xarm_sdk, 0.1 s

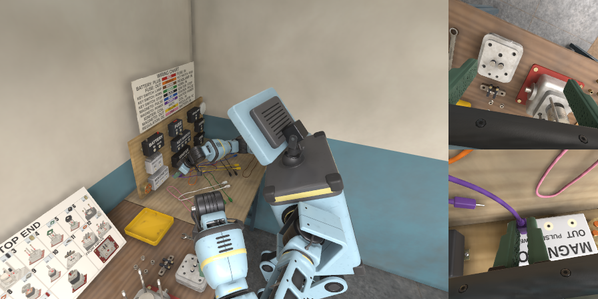R 683 -200 66, 63 3 -78, -4 100 0, 11. L 340 335 229, 0 0 -100, -1 100 0, 110. Base. Camera 225 748 870, 16 -84 -52, -98 -21 4
right.set_servo_cartesian([682.6, -199.5, 66.0, 179.7, 39.2, -178.1])
right.set_gripper_position(83)
left.set_servo_cartesian([339.8, 335.5, 228.9, 179.8, 0.0, -179.5])
left.set_gripper_position(850)
base.move(0.0, 0.0, 0.0)

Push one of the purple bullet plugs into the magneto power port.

right.set_servo_cartesian([687.3, -189.5, 54.9, 179.9, 39.6, -187.0])
right.set_gripper_position(0)
left.set_servo_cartesian([339.8, 335.5, 228.8, 179.8, 0.0, -179.5])
base.move(-0.2, -0.1, 0.0)
